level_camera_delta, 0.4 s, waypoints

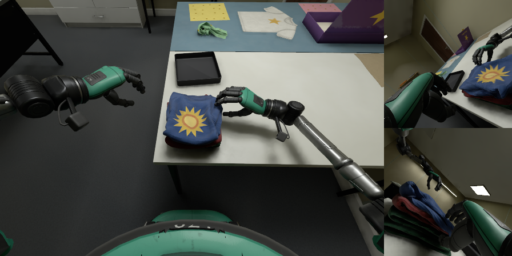R 108 449 370, -78 58 21, -56 -81 16, 43, tips 15 18 124, 21 76 126, 4 76 125, -13 76 122, -28 79 109. L -165 348 334, 29 90 33, -59 44 -67, 31, tips 15 -24 124, 21 -70 125, 4 -70 125, -12 -70 121, -28 -72 109. Base. Head 0 51. Camera 1298, 0 84 54, 100 0 0

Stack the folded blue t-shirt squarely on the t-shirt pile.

R494499502500500500501t500500500i500500499m500500500r500500500l500500500 L500500500500500500501t500500500i500500500m500500500r500500500l500500500 B500500500 E500500
